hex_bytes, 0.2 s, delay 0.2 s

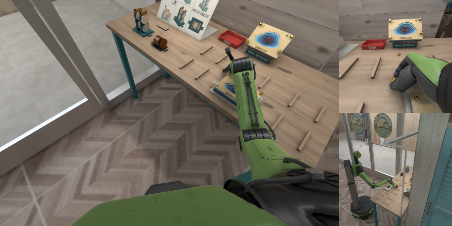R 306 526 602, -27 82 51, 88 0 47, 9, tips 16 29 124, 16 63 125, 6 43 73, -10 40 65. Base. Head -8 58. Camera 540, 0 85 53, 100 0 0

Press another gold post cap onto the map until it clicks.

800800800800800800FFF7FD8098027FC8068108048007ED8008017DD800800800800800
